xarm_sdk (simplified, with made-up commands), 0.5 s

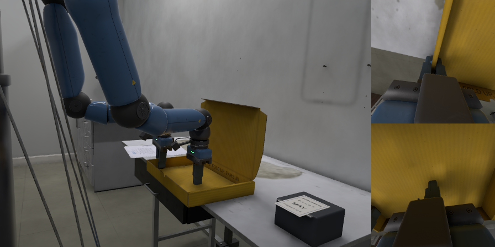R 494 -33 735, 0 0 -100, -1 -100 0, 0. L 439 172 745, 1 13 -99, -1 -99 -13, 14. Base. Camera -4 -827 1087, 48 86 -15, 88 -48 4
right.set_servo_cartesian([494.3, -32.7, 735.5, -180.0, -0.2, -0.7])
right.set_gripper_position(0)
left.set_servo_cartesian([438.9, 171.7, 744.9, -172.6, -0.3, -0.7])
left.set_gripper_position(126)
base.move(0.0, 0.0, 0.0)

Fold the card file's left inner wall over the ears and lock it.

right.set_servo_cartesian([493.5, -33.4, 724.1, -179.8, -0.3, -0.8])
left.set_servo_cartesian([439.2, 172.5, 734.0, -170.8, -0.1, -0.7])
left.set_gripper_position(263)
base.move(0.0, 0.1, 0.0)
